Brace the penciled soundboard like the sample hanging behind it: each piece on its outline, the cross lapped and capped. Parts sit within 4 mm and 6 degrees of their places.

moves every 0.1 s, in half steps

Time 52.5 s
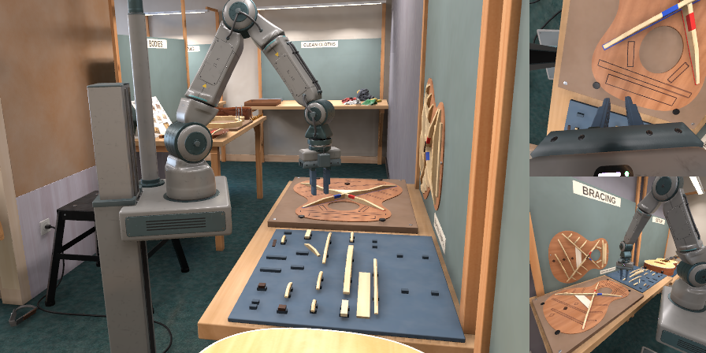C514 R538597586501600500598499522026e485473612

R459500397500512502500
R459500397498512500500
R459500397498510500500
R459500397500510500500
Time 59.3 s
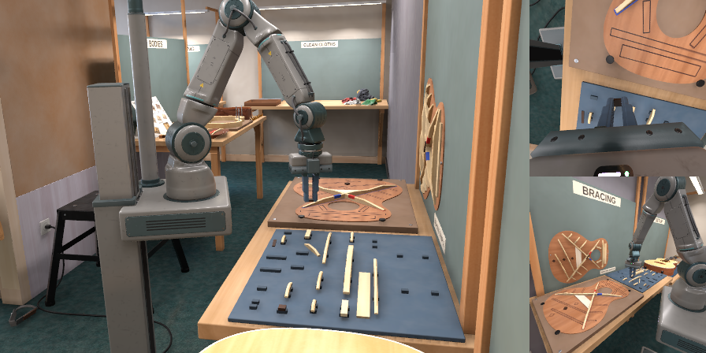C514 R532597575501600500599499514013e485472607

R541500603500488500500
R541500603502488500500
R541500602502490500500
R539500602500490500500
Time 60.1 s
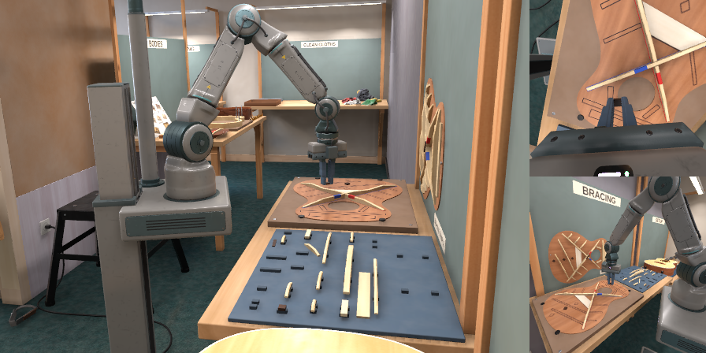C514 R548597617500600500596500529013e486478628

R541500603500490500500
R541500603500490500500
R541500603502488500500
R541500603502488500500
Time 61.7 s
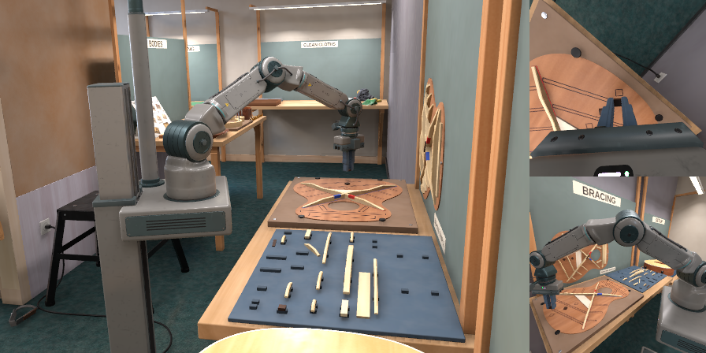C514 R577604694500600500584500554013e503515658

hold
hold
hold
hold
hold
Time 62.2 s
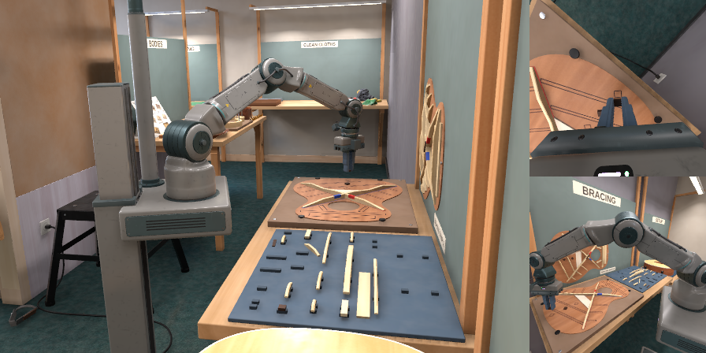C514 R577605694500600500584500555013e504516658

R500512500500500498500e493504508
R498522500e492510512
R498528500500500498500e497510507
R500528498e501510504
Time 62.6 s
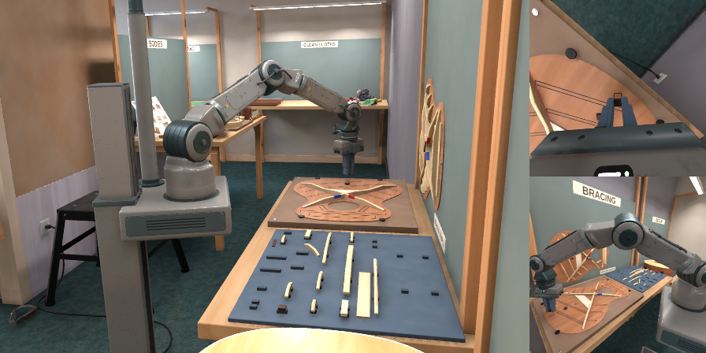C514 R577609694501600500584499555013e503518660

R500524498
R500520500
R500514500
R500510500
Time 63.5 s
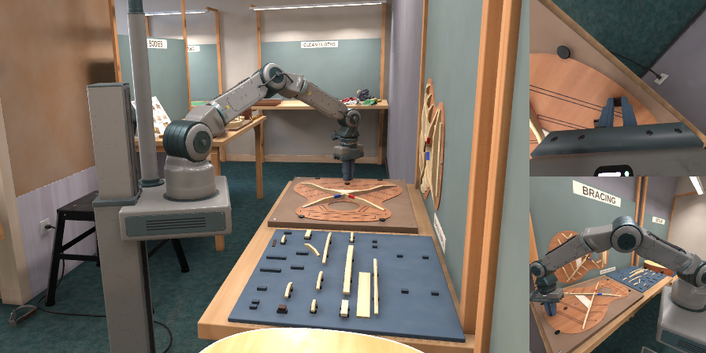C514 R577613694501600500584499555015e504520661

hold
hold
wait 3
R500482500
R500460498
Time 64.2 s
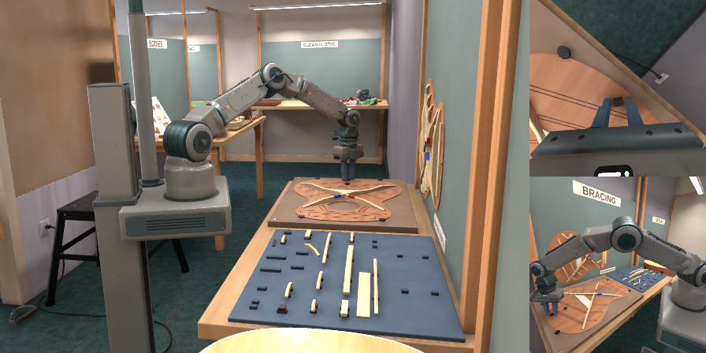C514 R577613694501600500584499555026e504519661

R497442488
R492440473500504500500
R485446450500508500500
R478456427500508500500
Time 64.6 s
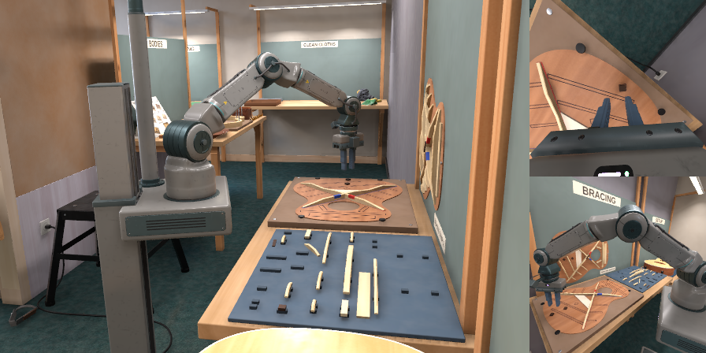C514 R576601689501600500585499552026e500509657

R471470408500508500500
R467484397500510500500
R466492395498510500500
R466496393498510500500
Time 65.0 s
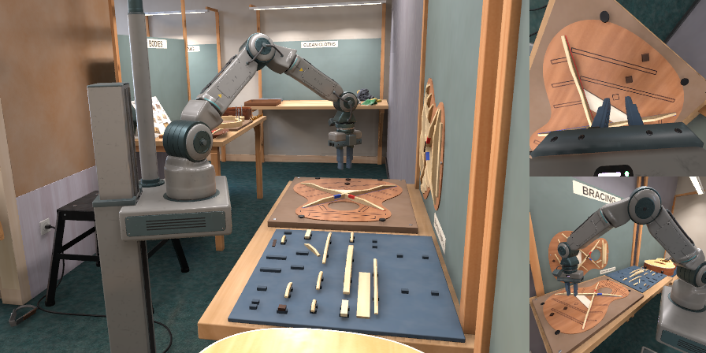C514 R569597668502600500589498546026e495495649

R468498392500510500500
R468500392500510500500
R466500395498510500500
R466500395498510502500e487470462
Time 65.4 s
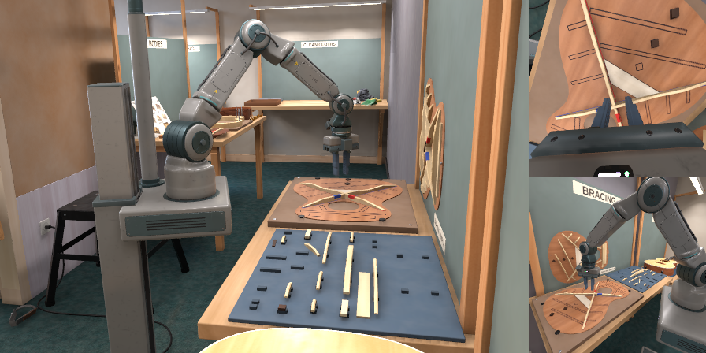C514 R562597645502600500592498540026e491486639

R466498395500510502500e489472459
R468498394500510500500
R468498394498508500500
R468500394498508500500
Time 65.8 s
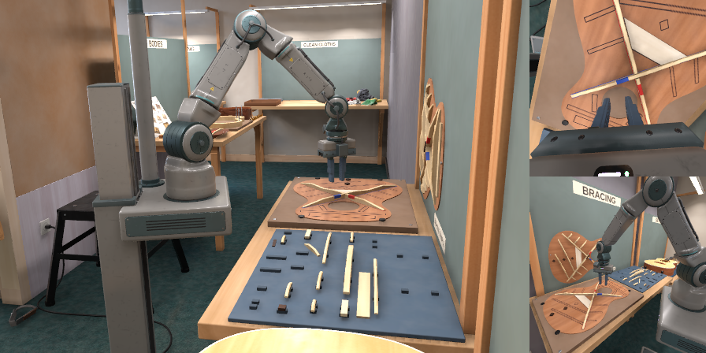C514 R556597622501600500594499533026e490480629

R466500393500510500500
R466500393500510500500
R468500394500510502500
R469500396500510502500
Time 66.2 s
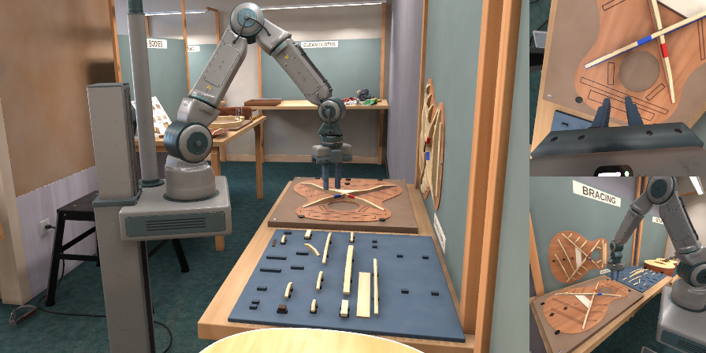C514 R549597599501600500596499527026e490476619

R468500394500510500500
R466500393498510500500
R466500395498510500500
R469500396500510500500
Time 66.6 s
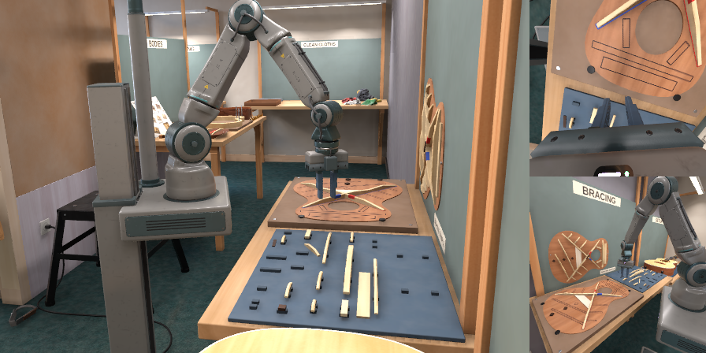C514 R542597577501600500598499519026e491475609

R468500394500510500500
R466502393500510500500
R466502395500510500500
R468500394500510500500e521512456
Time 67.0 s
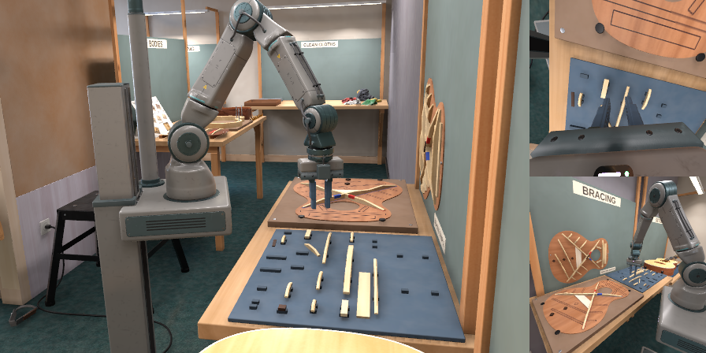C514 R535597554501600500599499512026e493475597

R468500394500510500500e523514456
R469502396498510502500e521516448
R468502394498510502500e518516443
R468500394500508500500e518520441
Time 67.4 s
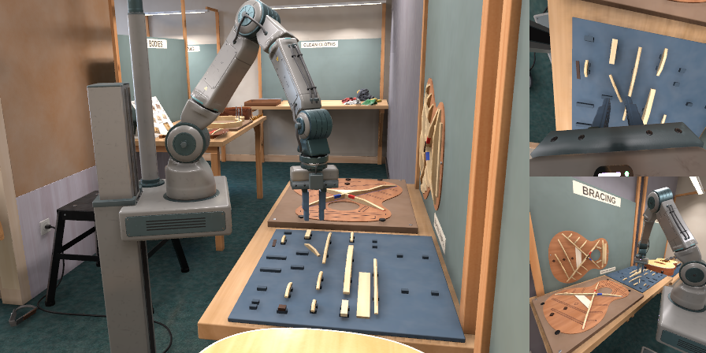C514 R528597531500600500600500505026e498479587

R468500394500510500500
R468500394500510500500
R468502394500510500500
R466502395500510498500
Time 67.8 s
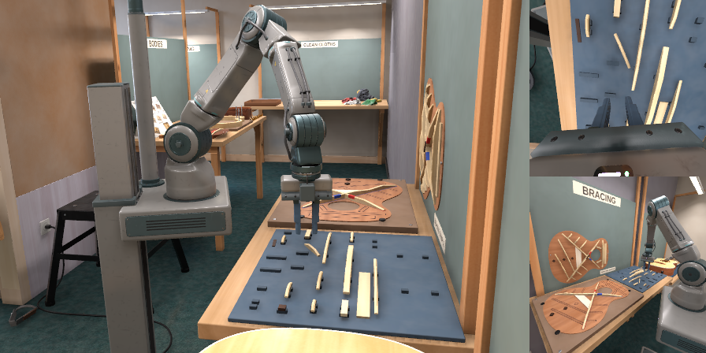C514 R522597508500600501600500498026e501484573

R466502393500510498500
R468500392500510500500
R468502394498510500500
R468502394498510500500
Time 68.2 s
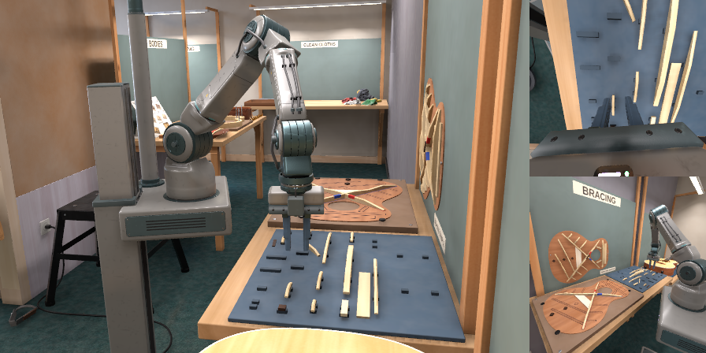C514 R515598485500600501600500490026e502492557

R466502395500508500500
R469506396500508500500
R471510408500508500500
R474512422500508498500
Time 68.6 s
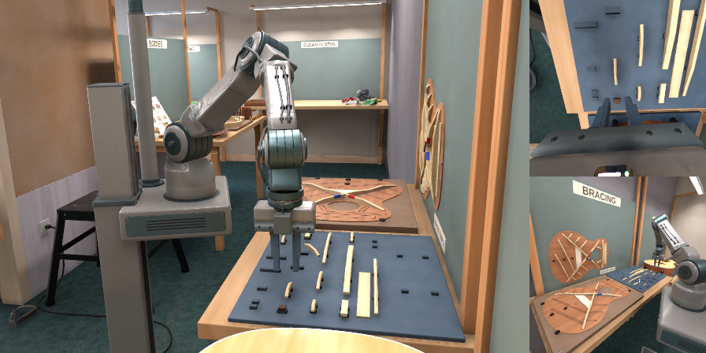C514 R508599464500600501599500484026e500502542

R481512441498506498500
R487510458498504500500
R494506475
R497504484500502500500
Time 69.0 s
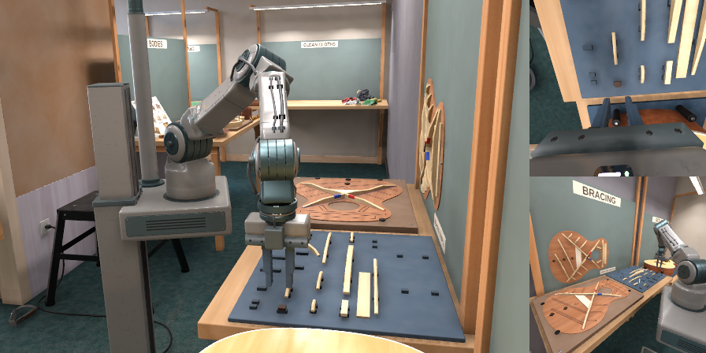C514 R505601454500600501598500481026e498509534

hold
hold
hold
hold
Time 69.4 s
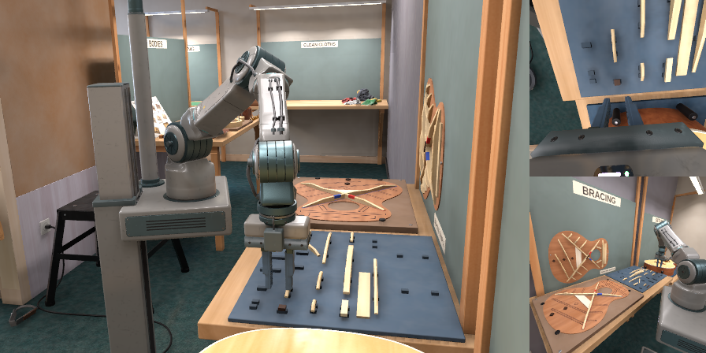C514 R505601453500600501598500480026e498509533

hold
R503510512
R505522523
R506530527498500500500e518500516
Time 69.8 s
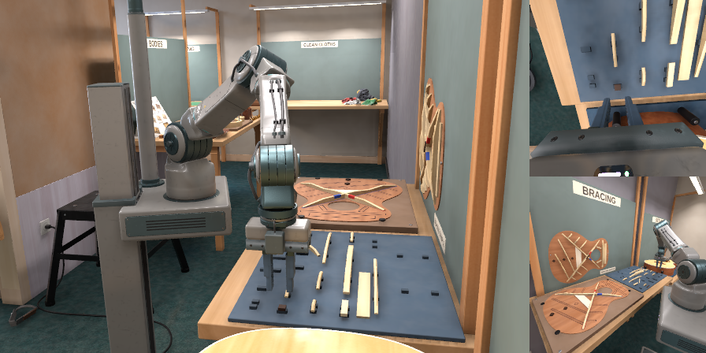C514 R506604456500600501598500480026e499509534

R505532523
R503536516498502500500
R501536506
R500532502
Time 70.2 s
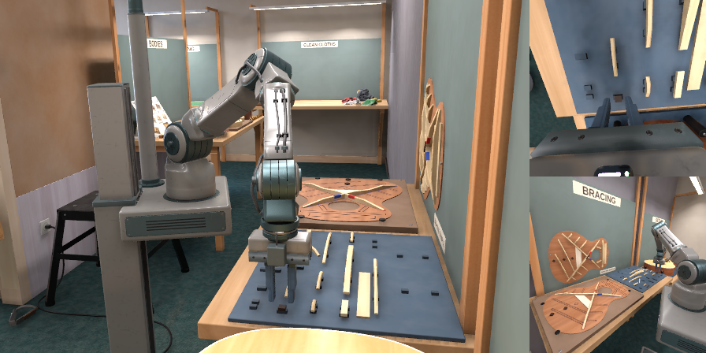C514 R506611459500600499598500479026e502510536

R500524500
R500518502
R500512500
hold
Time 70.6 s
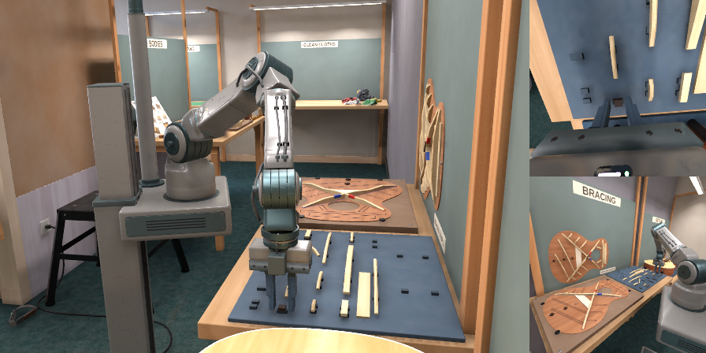C514 R506615459500600499598500479026e502513534

hold
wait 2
R500500500500500500483
hold
hold
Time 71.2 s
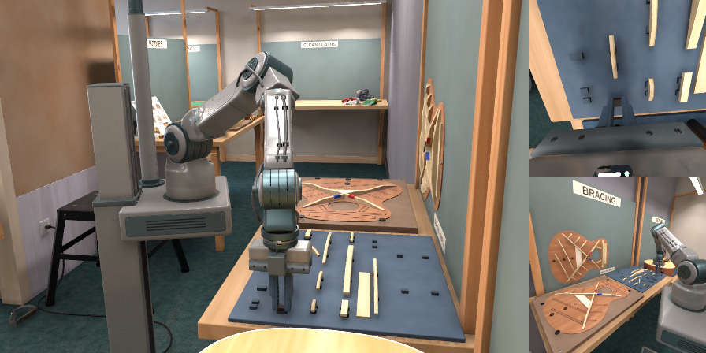C514 R506615459500600499598500479013e502513534

hold
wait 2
R500480500
R502460502
R505444511500498498500
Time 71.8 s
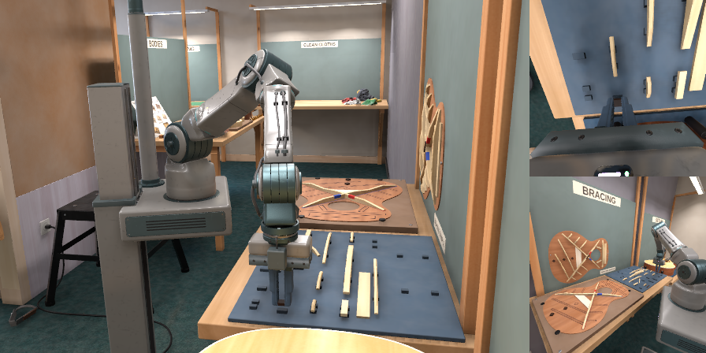C514 R506611459500600499598500479013e501510536

R508440527500494500500
R515446550500492500500
R524456572500490500500
R531470592500490502500
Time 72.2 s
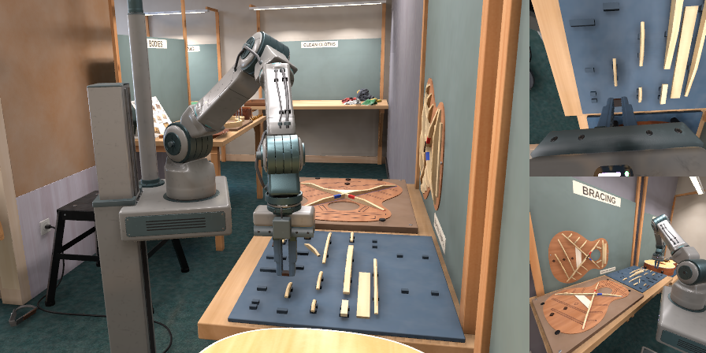C514 R510600469501600499599499485013e501499545

R533482603500488502500
R534492607500488500500e509456578
R534496607502488500500e504460575
R534498607502490502500
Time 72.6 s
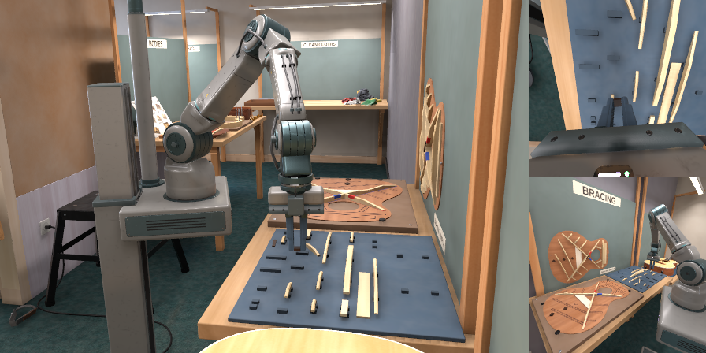C514 R517597491501600499600499493013e502489562

R534498607500490502500
R534498607500488500500
R534498607500488500500
R534498605502488500500
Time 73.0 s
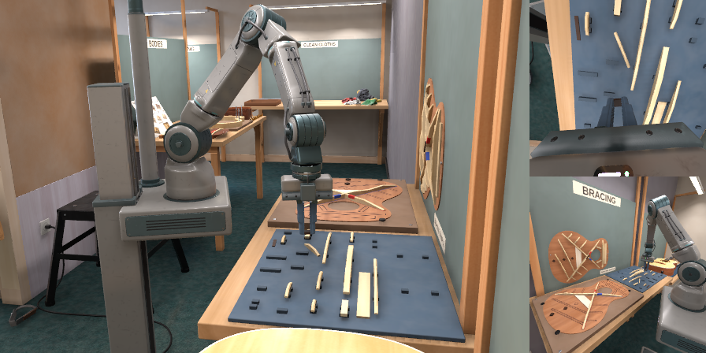C514 R524597514501600499600499502013e500482577

R536498605502488500500
R534500607500490500500
R534500607500490502500
R534498607500488502500
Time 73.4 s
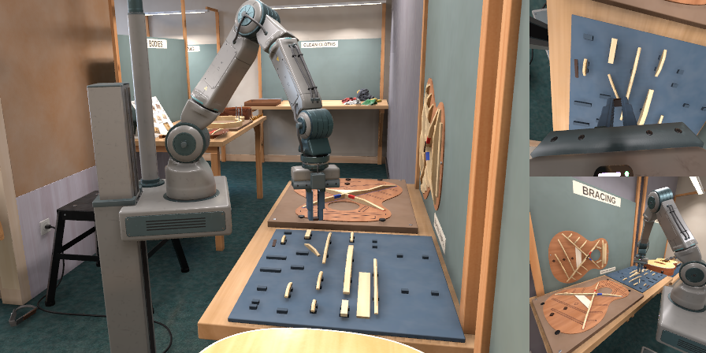C514 R531597537500600499600500510013e497478590

R534498605500488500500
R534500605502488500500
R536500605502488500500
R536500605500488500500
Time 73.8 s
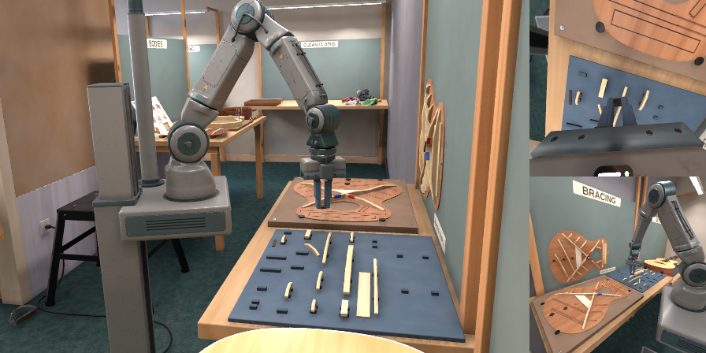C514 R538597560500600500598500518013e493476601

R534498607500490500500e490500556
R534498607502490500500e493502553
R534500605502488500500
R534500605500488500500
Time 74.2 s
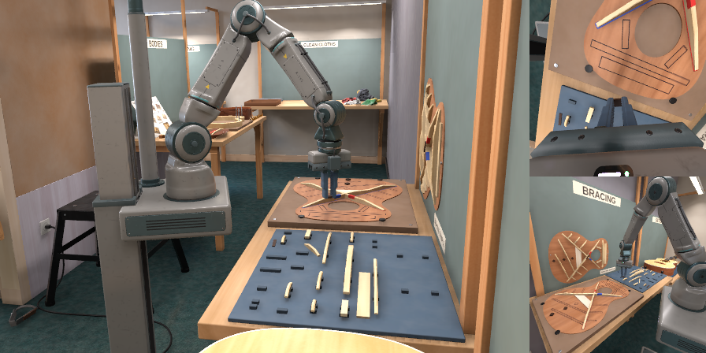C514 R545597583500600500596500526013e492476612

R536500605500488500500
R536500607500488500500
R534500605502490500500
R534500605502490500500
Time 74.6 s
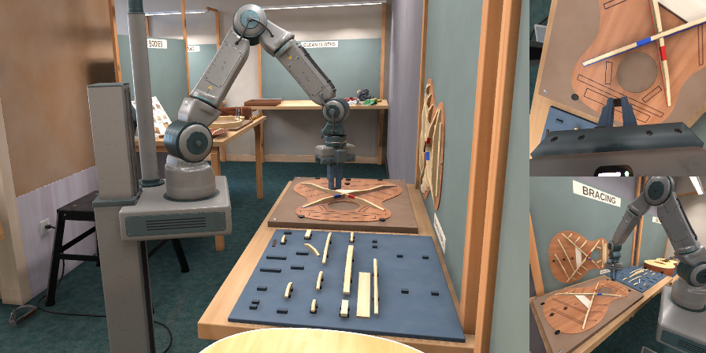C514 R553597605500600500594500534013e491478622

R534500607502488500500
R536500607500488500500
R536500607500488500500
R534500605500488500500
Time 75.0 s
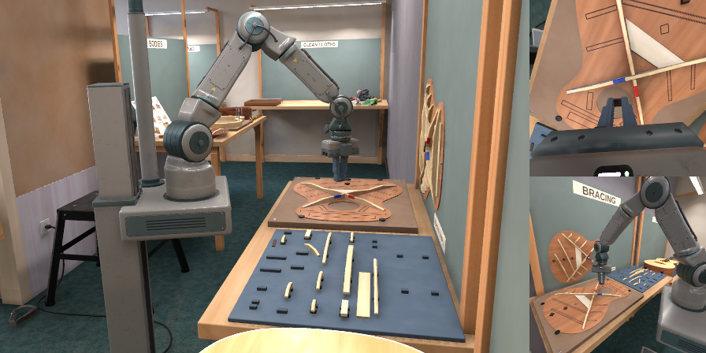C514 R559597626500600500591500541013e492483632

R534502605502488500500
R536508605502488500500
R535514601502490500500
R530524590500490500500e517546548
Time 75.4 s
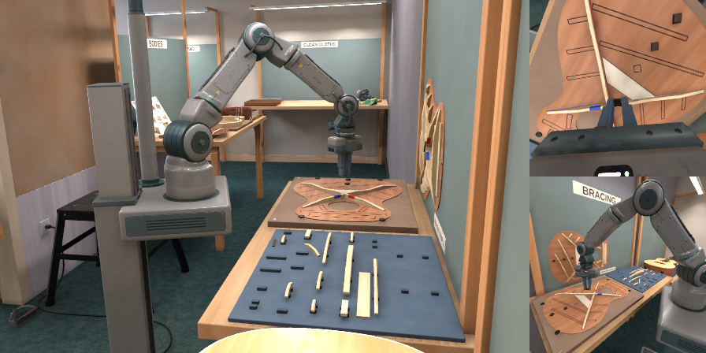C514 R567598651500600500587500550013e495490641

R523528575500492500500
R518528553502494500500
R512524534502496500500
R506516519
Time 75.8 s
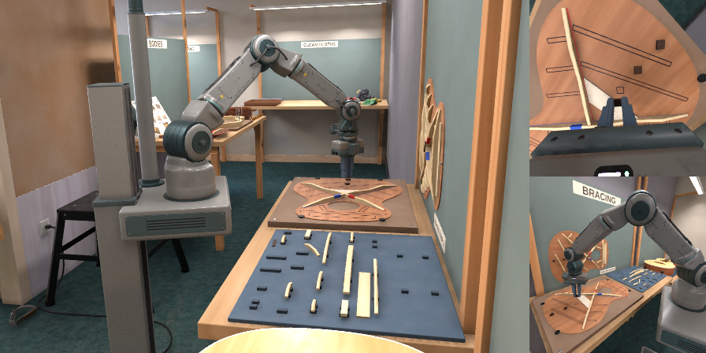C514 R571603663500600500584500554013e499498648

R503510512500498500500
R501504504
hold
hold
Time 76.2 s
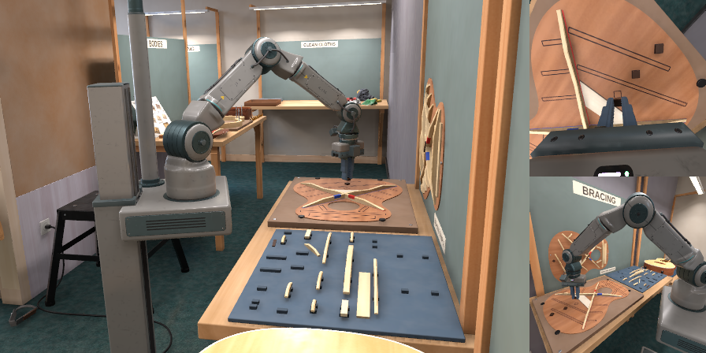C514 R571605665500600500584500555013e500500649

hold
hold
R500512498500500498500
R500524498499500496500
R500528500
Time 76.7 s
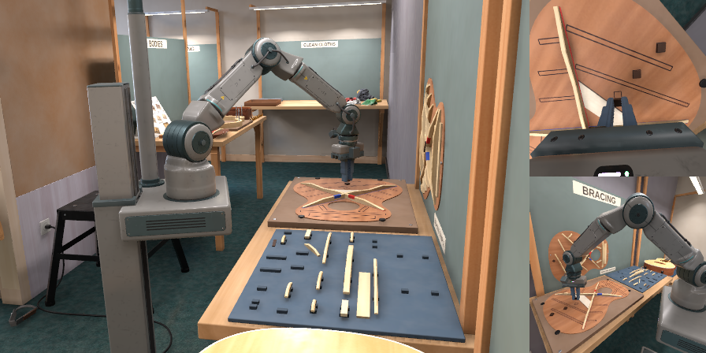C514 R571608665501600500584499555013e500501649

R500526500
R500524500
R500520500
R500514500
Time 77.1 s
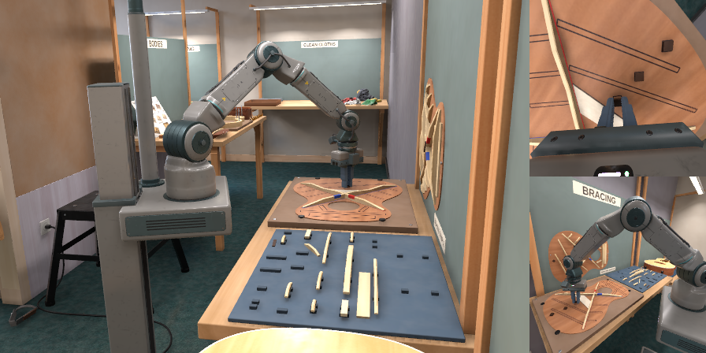C514 R571613665501600500584499555013e501503650

R500510500
hold
hold
R500502500500500500510
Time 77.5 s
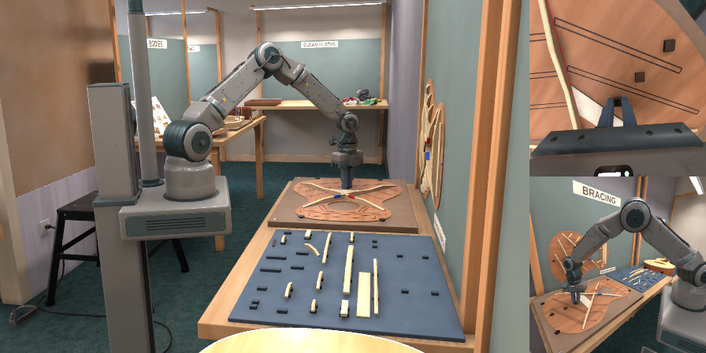C514 R571614665501600500584499555013e502504650

R500502500500500500507
hold
hold
hold
hold
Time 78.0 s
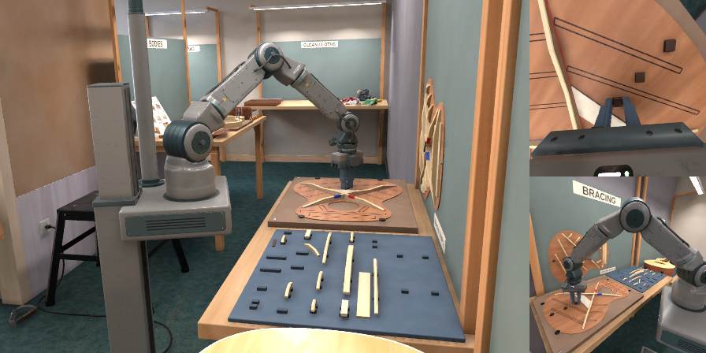C514 R571614665501600500584499555020e502504650

R500482500
R500460498
R499444488500502498500
R498442472500506500500
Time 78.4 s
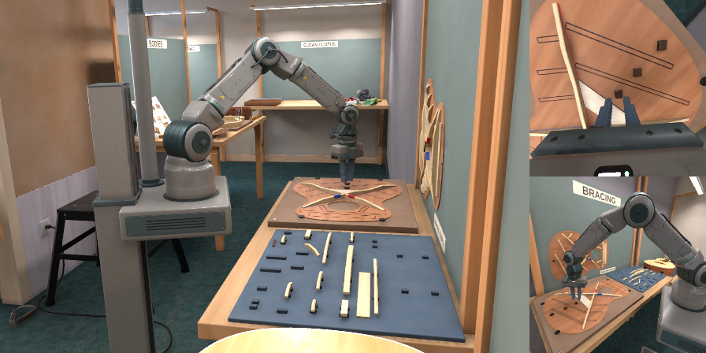C514 R571605663502600500584498554020e499500649

R497446448500510500500
R493456422500512500500
R491470406500514500500
R493484395500514502500
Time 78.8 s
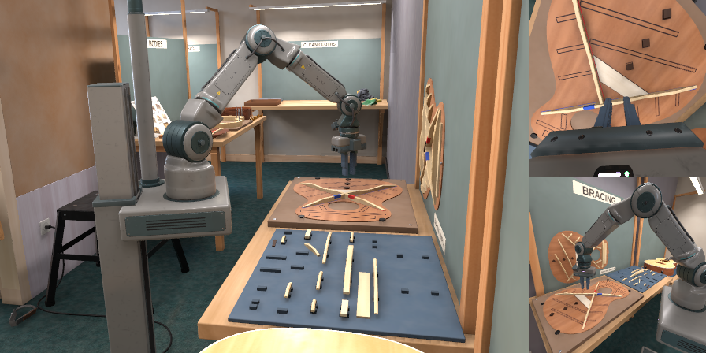C514 R570597646502600500589498546020e496491641

R493494393500514502500
R492498391498514500500
R490498392498516500500e505486466
R491500393500516500500
